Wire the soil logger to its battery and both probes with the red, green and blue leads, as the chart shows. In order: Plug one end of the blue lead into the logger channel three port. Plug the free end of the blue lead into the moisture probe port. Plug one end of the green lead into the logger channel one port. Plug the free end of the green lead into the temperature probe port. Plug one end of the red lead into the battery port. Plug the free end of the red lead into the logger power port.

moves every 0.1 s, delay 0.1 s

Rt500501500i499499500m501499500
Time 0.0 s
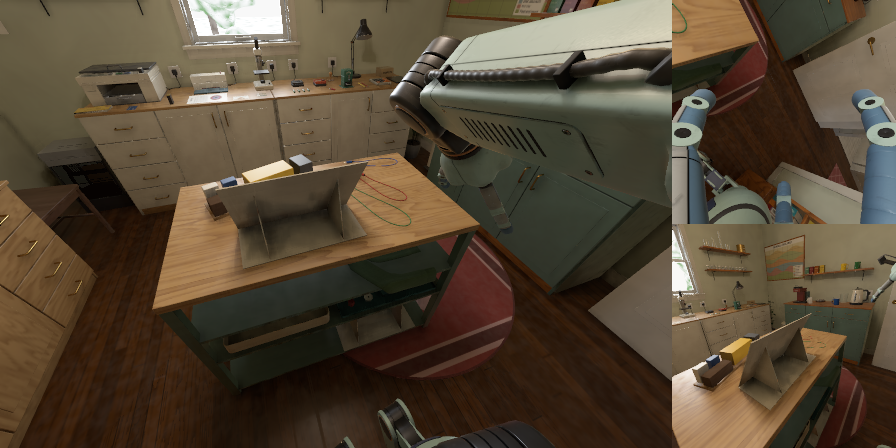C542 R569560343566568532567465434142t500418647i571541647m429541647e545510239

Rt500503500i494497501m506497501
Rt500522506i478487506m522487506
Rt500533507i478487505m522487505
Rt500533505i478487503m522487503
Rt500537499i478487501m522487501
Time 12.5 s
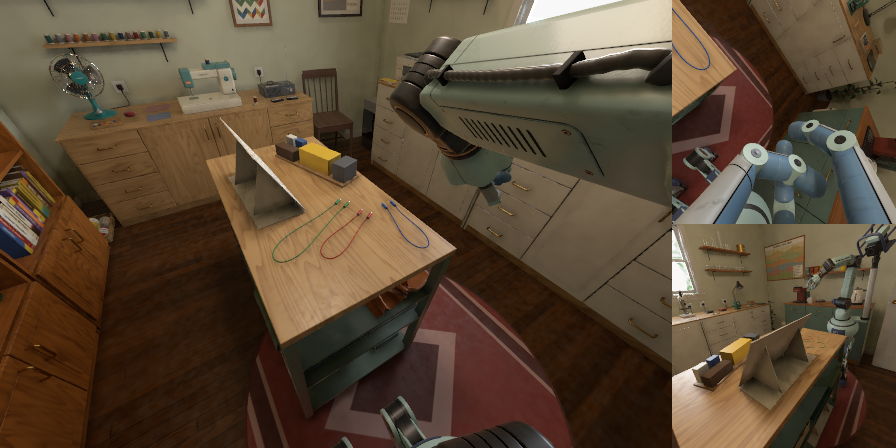C542 R569560343566568532567465434021t500528603i512507647m488507647e547510239

B496463519
Rt500500499 B497462519
B497462519
B496461519
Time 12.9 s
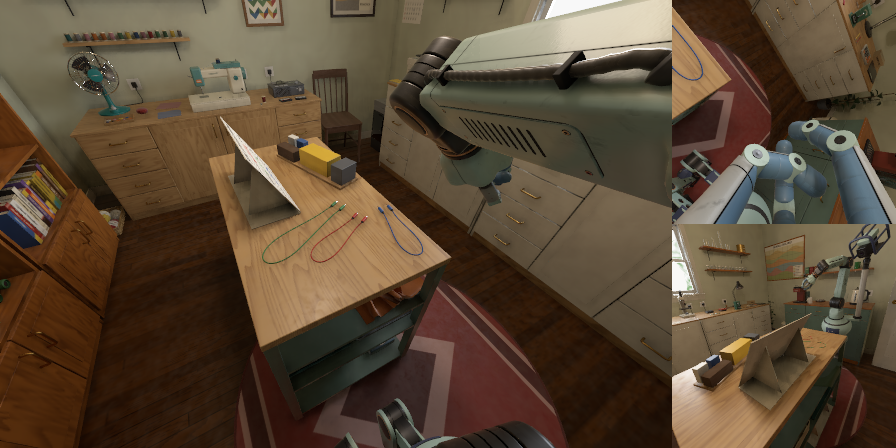C542 R569560343566568532567465434021t500528602i512507647m488507647e547510240

B496461519
Rt500500501 B496460520
B496460520
B496459520
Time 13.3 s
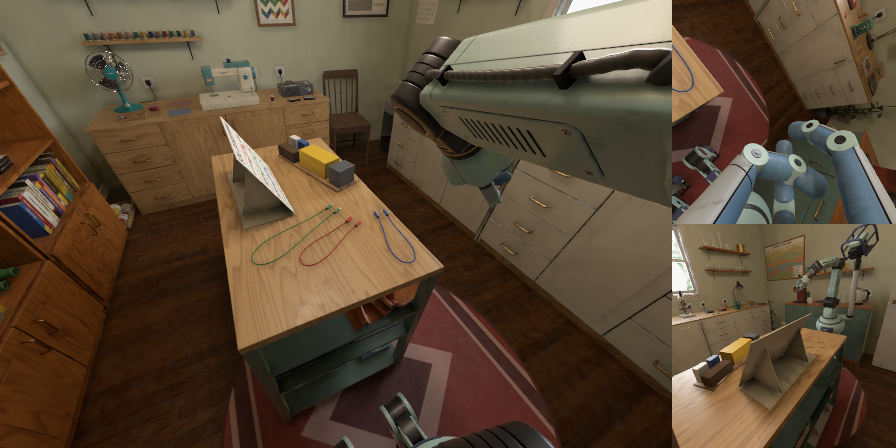C542 R569560343566568532567465434021t500528602i512507647m488507647e547510239

B496459520
B496459520
B496459521
Rt500500499 B496458521
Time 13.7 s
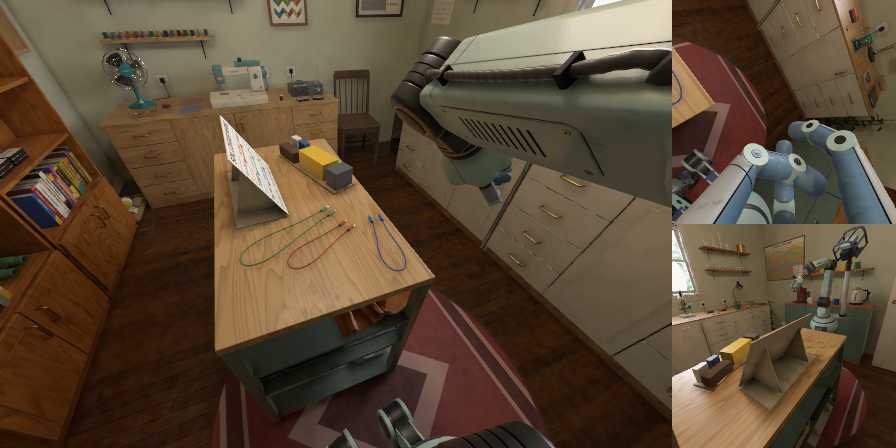C542 R569560343566568532567465434021t500528603i512507647m488507647e547510240

B496459521
B496459520
B496459520
B496460520
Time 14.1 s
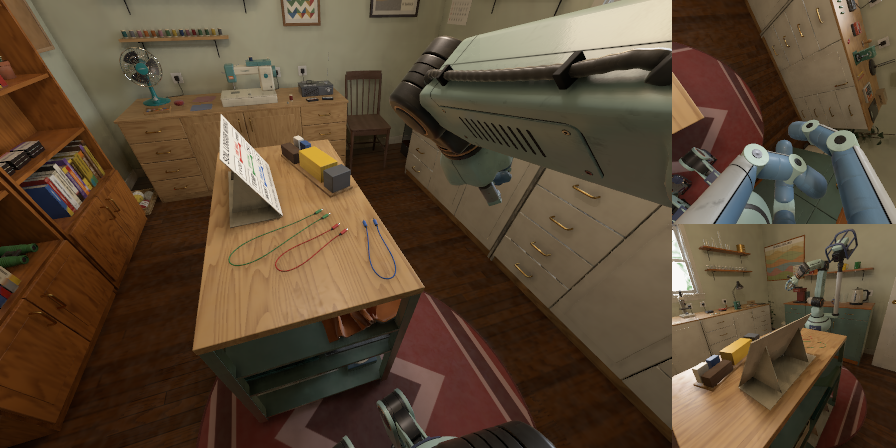C542 R569560343566568532567465434021t500528602i512507647m488507647e547510240

Rt500500501 B497461520
B497461519
B496460519
B496461519
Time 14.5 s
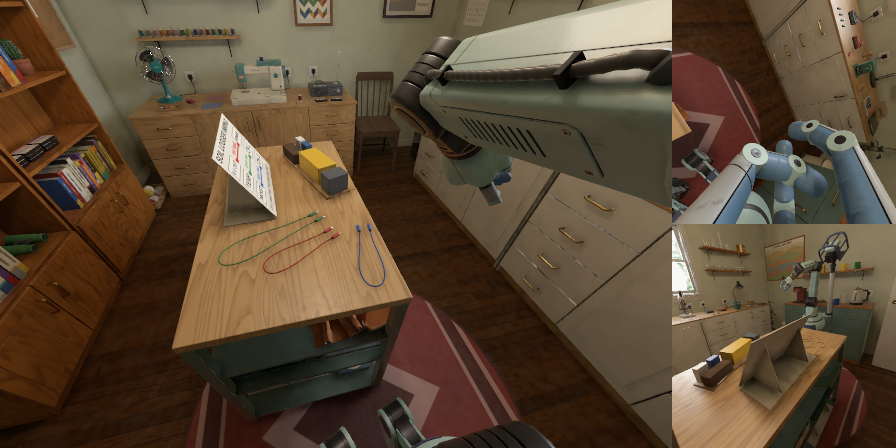C542 R569560343566568532567465434021t500528603i512507647m488507647e547510239

Rt500500499 B496462519
B496463519
B496464518
B497464518
